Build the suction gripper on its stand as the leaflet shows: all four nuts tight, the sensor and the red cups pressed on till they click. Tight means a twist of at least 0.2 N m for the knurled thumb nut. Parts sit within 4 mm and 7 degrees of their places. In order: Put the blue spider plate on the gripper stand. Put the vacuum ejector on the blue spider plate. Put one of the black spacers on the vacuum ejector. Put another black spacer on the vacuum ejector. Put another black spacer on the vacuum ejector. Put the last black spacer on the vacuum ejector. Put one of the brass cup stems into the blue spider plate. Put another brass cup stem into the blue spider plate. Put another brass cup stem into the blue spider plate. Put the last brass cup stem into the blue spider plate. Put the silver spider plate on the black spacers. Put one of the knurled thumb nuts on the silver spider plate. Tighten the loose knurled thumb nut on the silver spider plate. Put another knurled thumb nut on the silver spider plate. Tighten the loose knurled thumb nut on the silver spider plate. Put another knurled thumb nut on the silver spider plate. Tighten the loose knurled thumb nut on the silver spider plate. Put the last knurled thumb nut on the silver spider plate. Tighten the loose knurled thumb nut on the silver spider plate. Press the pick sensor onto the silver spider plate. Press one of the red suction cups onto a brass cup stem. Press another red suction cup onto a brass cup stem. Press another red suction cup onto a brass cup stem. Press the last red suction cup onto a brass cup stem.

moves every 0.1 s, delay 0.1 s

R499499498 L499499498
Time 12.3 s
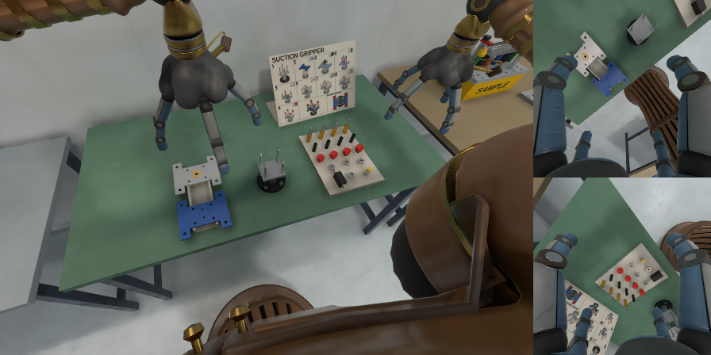C557 R619618397500600500407500464195t500390679i609500679m500609679r391500679e656571302 L467593344500600500593500536196t500610679i610500679m500390679r390500679e371535306

Ri503500499r497500499
Ri513500494r487500494
Ri523500489r477500489
Ri526500486r474500486
Ri521500486r479500486
Ri513500489r487500489
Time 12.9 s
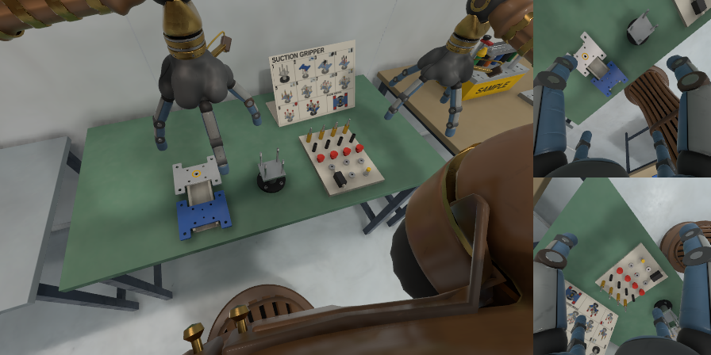C557 R619618396500600500407500464195t500390679i632500669m500609679r368500669e656571302 L467593343500600500593500536196t500610679i610500679m500390679r390500679e371535306

Ri505500496r495500496
Ri507500494r493500494
hold
R495503496t500506500m500494500e500496501 L498503498500502500500
R488510493t500512500m500489500e501491498 L497508497500505500500
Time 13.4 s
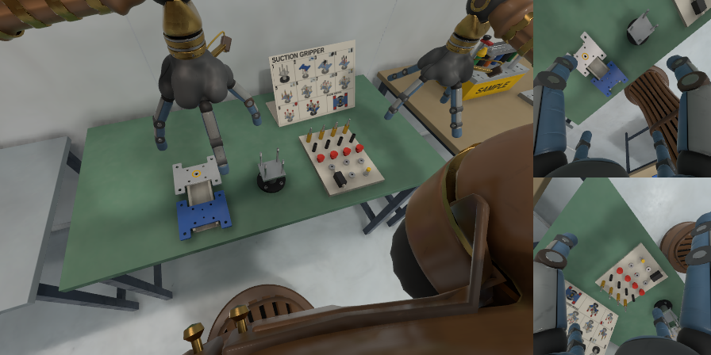C557 R619618396500600500407500464195t500390679i644500659m500609679r356500659e656571302 L467593343500600500593500536196t500610679i610500679m500390679r390500679e371535306

R479518488t500512500m500489500e501498497 L494513497500509500500
R472525483501501500500t500509500m500489500e500509498 L492518496501513500500
R468531481500502500500t500506500m500489500e499521499 L491524495500516500500
R465532480t500504500m500489500e498523500 L491525495500517500500
R464534480500501501500t500505500m500489500e497522501 L491526496500517500500
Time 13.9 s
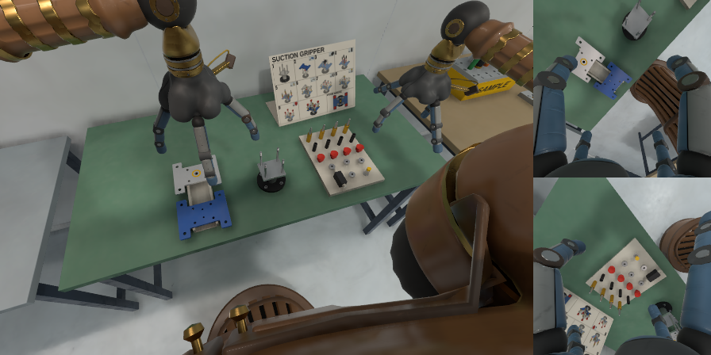C557 R607630390501600500406500466166t500406679i646500658m500592679r354500658e657573299 L464601342500600500599500516196t500610679i610500679m500390679r390500679e368542306

R464534480t500507500m500489500 L490526495501517500500
R464533479500501500500t500508500m500489500 L490525495501517500500
R464533479500501500500t500508500m500489500 L490525495500517500500
R464534480500501501500t500508500m500489500 L490526495500517500500
R465534480500501501500t500508500m500489500e492523507 L490526495500517500500
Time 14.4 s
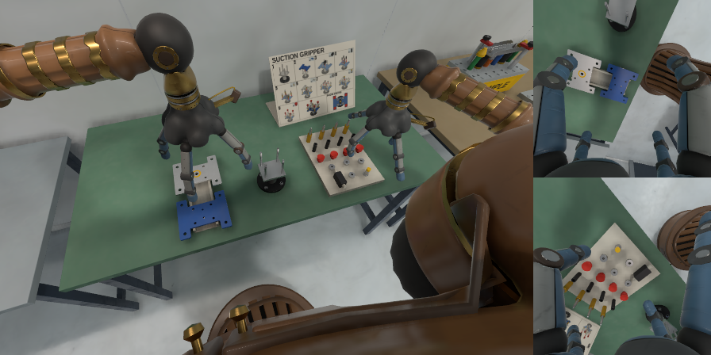C557 R588650379501600500405501468139t500417679i646500658m500575679r354500658e655587300 L459617341500600500598500482196t500610679i610500679m500390679r390500679e362553303

R468534481500501500500t500508500m500488500 L491525495500517500500
R471533483500501500500t500508500m500488500 L490526495500517500500
R478529487t500508500m500488500 L490526495501517500500
R488524492t500511500m500487500 L490526495500517499500
R495515496t500512500m500487500 L490525495500517500500
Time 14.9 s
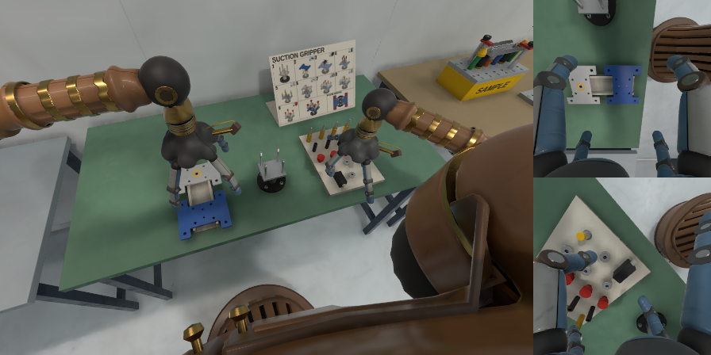C557 R571669370500600500405500470108t500430679i646500658m500558679r354500658e651599303 L454631339500600500587500451196t500610679i610500679m500390679r390500679e358562300

R498505498t500512500m500487500 L491525495500517500500
Rt500513500m500487500 L491525495501517500500
Rt500513499m500487499 L490526495501517500500
Rt500513499m500487499 L490526495500517500500
Rt500513500m500494500 L490525496500517500500
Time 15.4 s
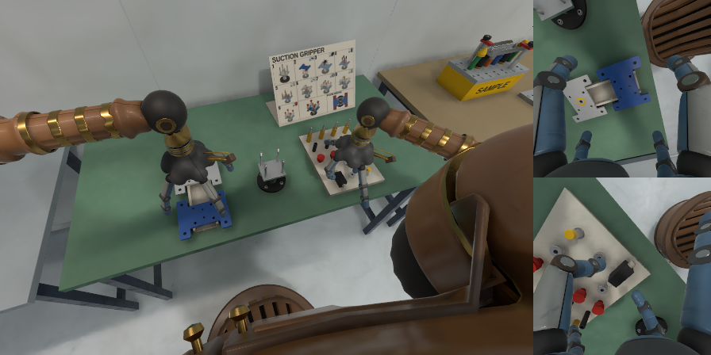C557 R570673370500600500405500470068t500450679i646500658m500538679r354500658e650601303 L449646337500600500565500424196t500610679i610500679m500390679r390500679e354570295

Rt500511500m500495500 L491524496500517500500e494514492
Rt500512500m500497500 L492523495500517500500
Rt500503499m500494498 L493522496501516500500
Rt500510495i497500503m500481491r503500503 L493523497501513500500
Rt500504500i500500499m500500501r500500499 L494522497500508500500
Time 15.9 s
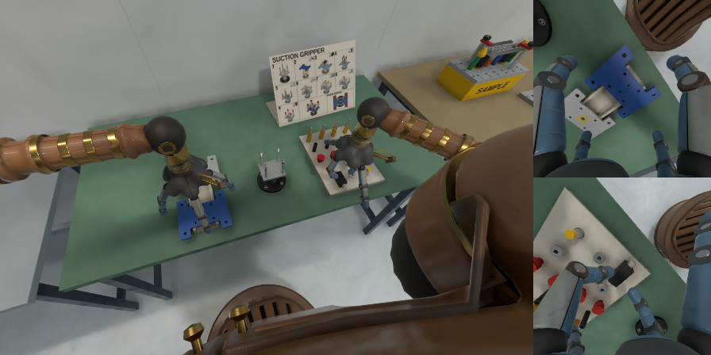C557 R570673370500600500405500470041t500468679i646500658m500529679r354500658e650601303 L445660335500600500537500407196t500610679i610500679m500390679r390500679e351576291

Rt500506498i499500501m500494497r501500501 L496521497
Rt500512495i495500504m500486492r505500504 L498515498
Rt500497502i501500499m500505502r499500499
Rt500495504m500512506
Rm500515507
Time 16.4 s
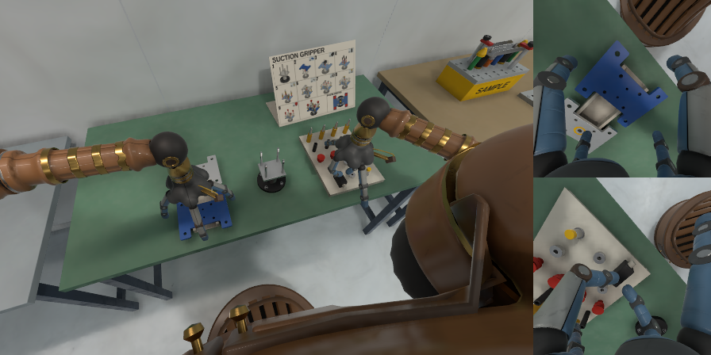C557 R570673370500600500405500470016t500478674i642500661m500514672r358500661e650601303 L443669335500600500530500405196t500610679i610500679m500390679r390500679e351580290

hold
hold
hold
R499498498 L499499498
hold
hold
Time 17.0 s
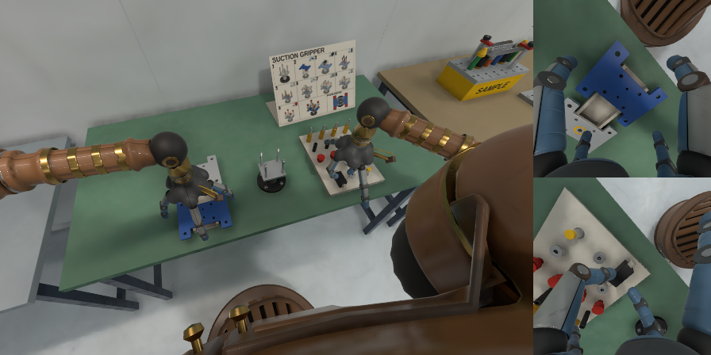C557 R570673370500600500405500470038t500471679i646500658m500529679r354500658e650601303 L443669334500600500530500405196t500610679i610500679m500390679r390500679e351580290

L499501499t500499500i499500500m500501500r501500500
L499509499t500495500i495500500m500505500r505500500
L499517499i495500500m500505500r505500500e501514498
L499522498t500498501i497500501m500503501r503500501
R499499498 L499523498t500493502i490500503m500510503r510500503
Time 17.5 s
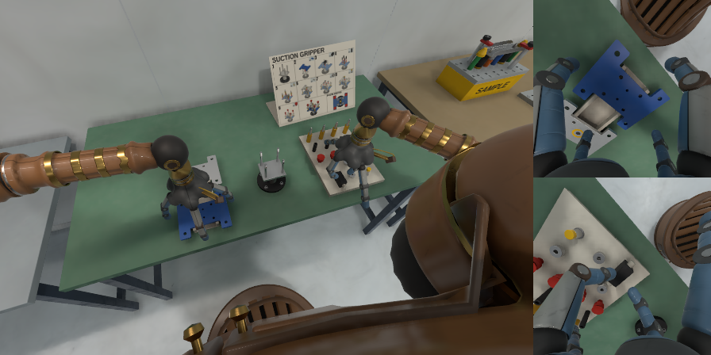C556 R570673370500600500405500470038t500471679i646500658m500529679r354500658e650601303 L443673335500600500530500405191t500605679i605500679m500395679r395500679e351583289

L500520499t500500501i498500500m500502500r502500500
L500516499t500496501i492500502m500508502r508500502
R500499499 L500511498t500502498i503500498m500497498r497500498
L499506499t500495498i498500498m500502498r502500498
Lt500491498i493500498m500507498r507500498
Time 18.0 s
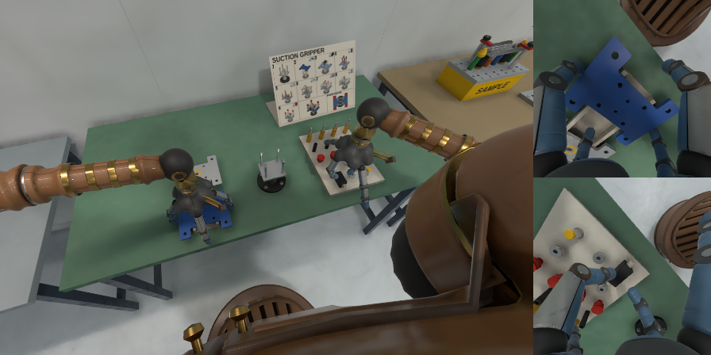C557 R570673369500600500405500470038t500471679i646500658m500529679r354500658e650601302 L443684334500600500530500405181t500602680i599500681m500401681r401500681e352589289

Lt500488500i490500499m500510499r510500499
Lt500490500i501500500m500511500r506500500
Lt500493500m500512500r499500500
Lt500495500m500512500
Lt500495500m500512500
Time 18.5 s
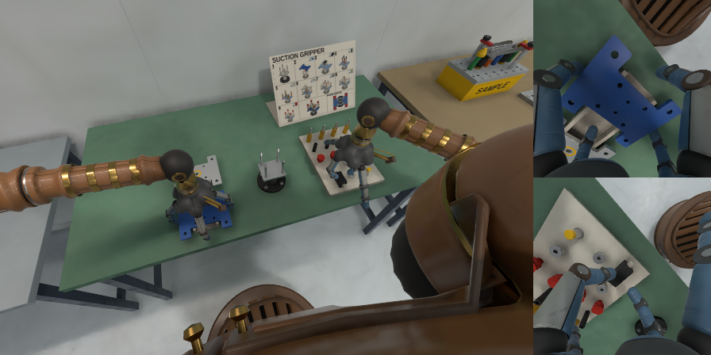C557 R570673369500600500405500470038t500471679i646500658m500529679r354500658e650601302 L443684334500600500530500405154t500587679i599500678m500414679r405500678e352589289

Lt500495500m500512500
Lt500495500m500512500
Lt500495500m500512500
Lt500496500m500512500
Lt500496500m500512500
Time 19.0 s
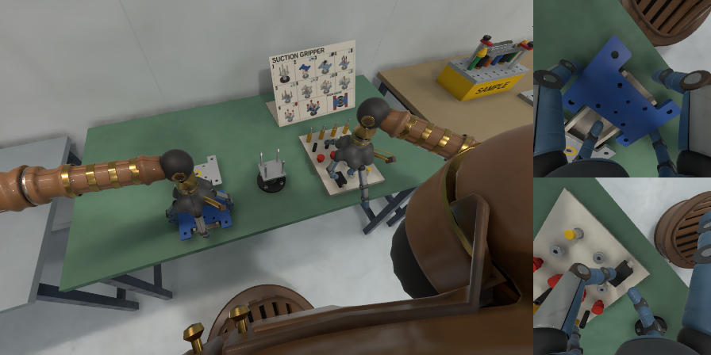C557 R570673369500600500405500470038t500471679i646500658m500529679r354500658e650601302 L443684334500600500530500405127t500580679i598500679m500433679r403500678e352589289

Lt500496500m500512500
Lt500496500m500512500
Lt500496500m500505500
Lt500496500m500505500
Lt500496500m500501500
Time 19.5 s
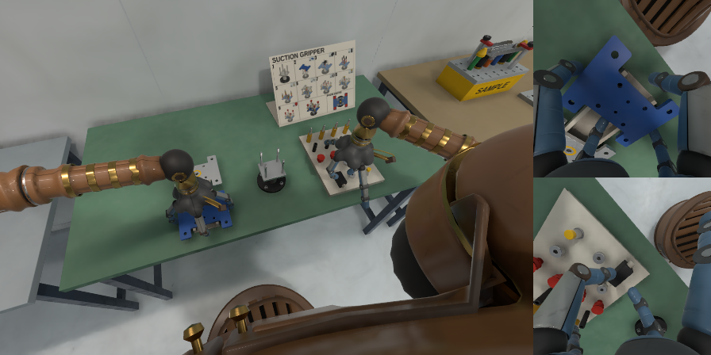C556 R570673369500600500405500470038t500471679i646500658m500529679r354500658e650601302 L443684335500600500530500405105t500573679i598500679m500449679r403500678e352589289

Lt500495500
Lt500491500
Lt500489500
Lt500489500
Lt500489500
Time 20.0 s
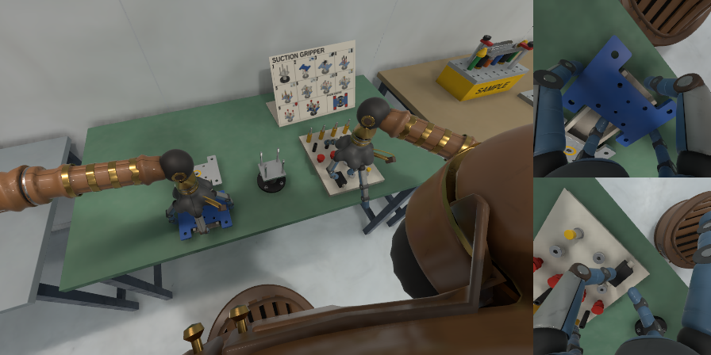C557 R570673369500600500405500470038t500471679i646500658m500529679r354500658e650601302 L443684335500600500530500405094t500562679i598500679m500449679r403500678e352589289

Lt500488500
Lt500498499i492500502m500508498r510500502
Lt500496498i482500503m500516496r519500503
L500498499t500492496i474500502m500523492r526500502
L500489498i475499502
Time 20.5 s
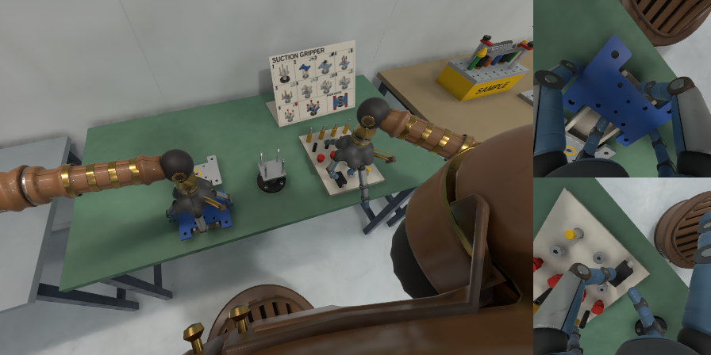C557 R570673369500600500405500470038t500471679i646500658m500529679r354500658e650601302 L443684335500600500530500405081t500552678i597501679m500452679r406501679e352589289

L501477499m500519493
L503464503m500518494r525498502e499485504
L507456507
L513455513
L518457518
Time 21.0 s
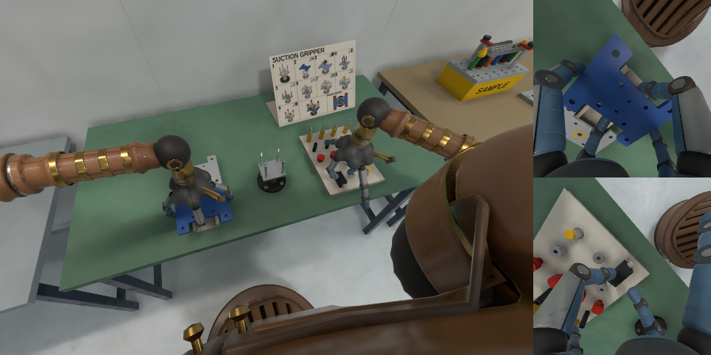C556 R570672369500600500405500470038t500471679i646500658m500529679r354500658e650601302 L445670336500600500530500405079t500552678i596501679m500453678r406502679e352582291

L523462524
L526467528
L528471529
L529472529
L529472530
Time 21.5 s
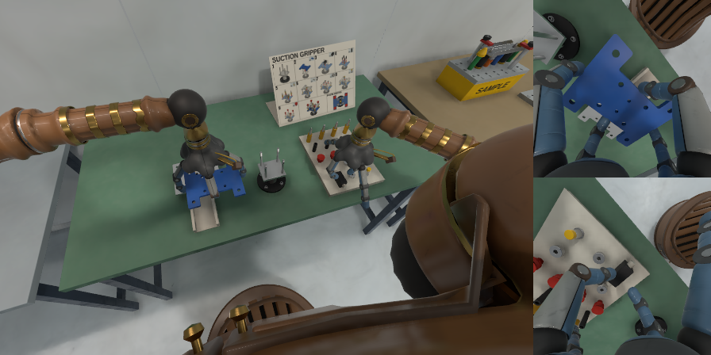C557 R570673369500600500405500470038t500471679i646500658m500529679r354500658e650601302 L458651350500600500530500405079t500552678i596501679m500453678r406502679e364571305

L529472530e530491523
L529472529501500499500
L529473529
L529481530
L528492529
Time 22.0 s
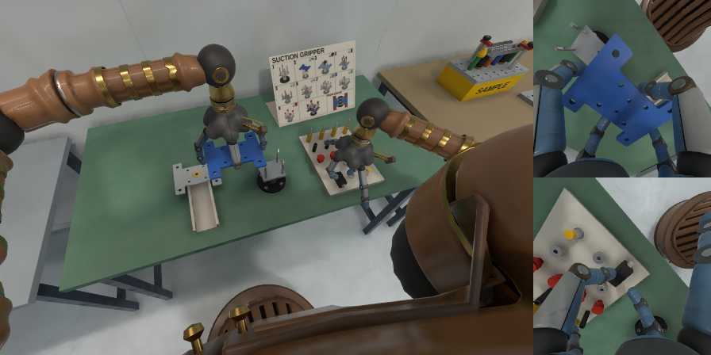C557 R570673369500600500405500470038t500471679i646500658m500529679r354500658e650601302 L474637367500600499530499405079t500552678i596501679m500453678r406502679e382565318

L519512519
L509528508
L501529501
L498520499r524497501
L499510498
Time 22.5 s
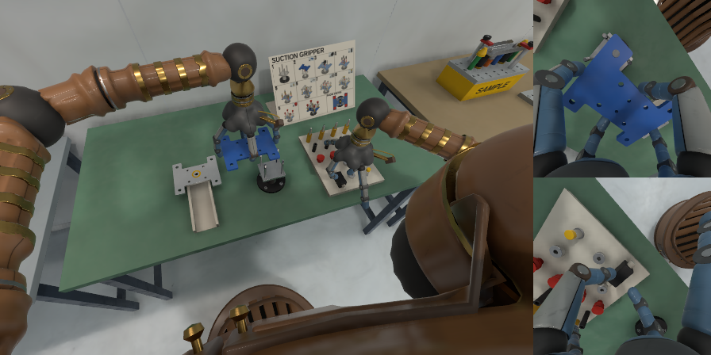C557 R570673369500600500405500470038t500471679i646500658m500529679r354500658e649601302 L483644377500600499530500405079t500552678i596501679m500453678r406502679e393568324

hold
hold
L499498498
hold
hold
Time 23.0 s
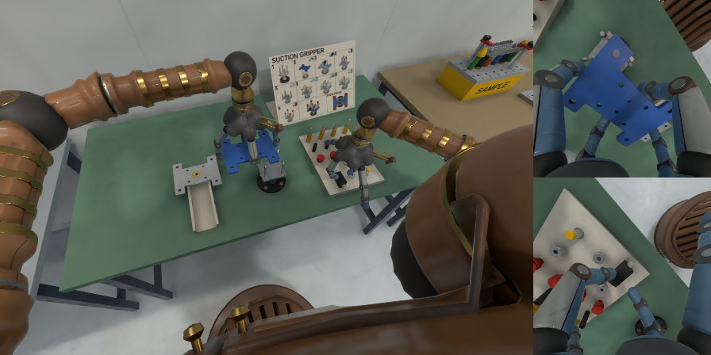C557 R570673369500600500405500470038t500471679i646500658m500529679r354500658e649601302 L483647377500600500530500405079t500552678i596501679m500453678r406501679e393570324

hold
L498498498
hold
hold
hold
L508497498
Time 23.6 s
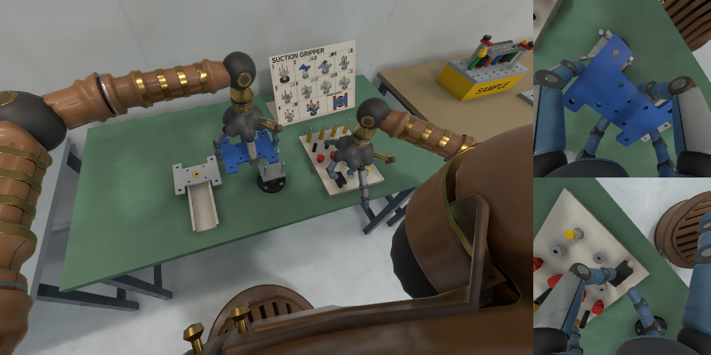C557 R570673369500600500405500470038t500471679i646500658m500529679r354500658e650601302 L483647377500600500530500405079t500552678i596501679m500453678r406501679e392570323

L518497497
L526498495
L531498494
L531498495
L526499496
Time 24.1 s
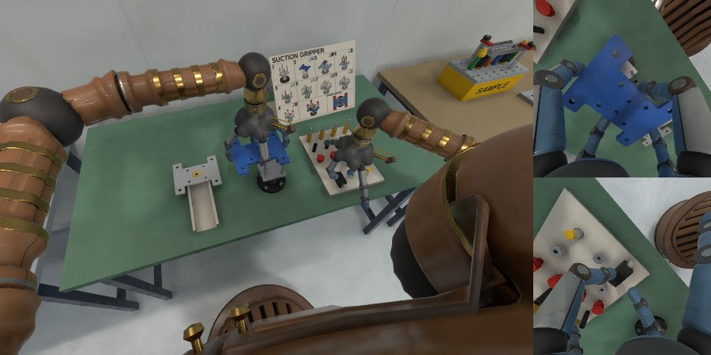C557 R570673369500600500405500470038t500471679i646500658m500529679r354500658e650601302 L493647375500600500530500405079t500551678i596501679m500453678r406501679e401570327

L518503496
L511506497
L505503498
hold
hold
